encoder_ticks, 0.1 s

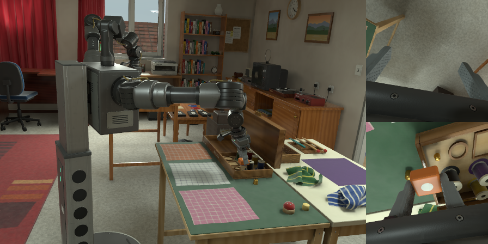R joints 101 52 -113 104 -69 -13 160, 556 -409 100, 27 -10 -96, 35 94 0, 41. L joints -8 134 15 130 -61 35 148, 356 423 317, 0 0 -100, 0 100 0, 110. Torso joints 696. Base. Camera -403 -1409 642, 51 82 -27, 86 -51 5
3195,2641,762,3228,1264,1899,3874,41,1961,3575,2222,3526,1353,2441,3736,110,696,0,0,2048

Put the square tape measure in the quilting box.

3172,2553,771,3203,1264,1895,3930,35,1956,3572,2221,3529,1356,2434,3739,110,700,0,0,2048
